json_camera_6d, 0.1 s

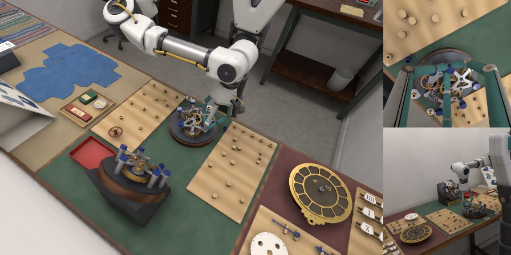R 60 -3 777, -24 63 74, -97 -14 -20, 11, tips 0 -5 198, 14 8 199, -13 7 199. Camera 1547, 8 -61 -79
{"arm": {"position": [0.060, -0.003, 0.777], "rotation": [0.020, 0.763, -0.646, -0.970, -0.141, -0.197], "gripper": 0.011, "thumb": [0.000, -0.005, 0.198], "index": [0.014, 0.008, 0.199], "middle": [-0.013, 0.007, 0.199]}}

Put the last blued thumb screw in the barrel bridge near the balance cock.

{"arm": {"position": [0.060, -0.002, 0.778], "rotation": [0.020, 0.763, -0.646, -0.970, -0.141, -0.196], "gripper": 0.013, "thumb": [0.000, -0.006, 0.198], "index": [0.015, 0.009, 0.199], "middle": [-0.015, 0.008, 0.199]}}
